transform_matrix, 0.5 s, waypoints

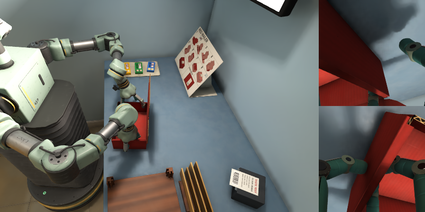R 525 -132 39, -4 5 -100, 6 100 4, 10, tips 0 -15 134, 11 6 133, -10 7 133. L 529 117 49, 34 -2 -94, -5 100 -4, 87, tips 0 51 147, 46 -22 146, -47 -24 146. Base. Camera 651 -631 870, 1 67 -74, 100 4 5
right matrix: -0.997 0.061 -0.039 0.525 0.059 0.997 0.046 -0.132 0.041 0.044 -0.998 0.039; gripper: 0.010; thumb: 0.000 -0.015 0.134; index: 0.011 0.006 0.133; middle: -0.010 0.007 0.133
left matrix: -0.938 -0.049 0.343 0.529 -0.060 0.998 -0.021 0.117 -0.341 -0.040 -0.939 0.049; gripper: 0.087; thumb: 0.000 0.051 0.147; index: 0.046 -0.022 0.146; middle: -0.047 -0.024 0.146
base: 0.000 0.000 0.000

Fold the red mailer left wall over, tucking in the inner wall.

right matrix: -0.997 0.074 0.001 0.526 0.074 0.995 0.071 -0.134 0.004 0.070 -0.998 0.034; gripper: 0.000; thumb: 0.000 -0.003 0.128; index: 0.009 0.000 0.131; middle: -0.016 -0.006 0.132
left matrix: -0.938 -0.023 0.346 0.529 -0.033 0.999 -0.023 0.114 -0.345 -0.033 -0.938 0.051; gripper: 0.085; index: 0.044 -0.025 0.146; middle: -0.044 -0.025 0.146
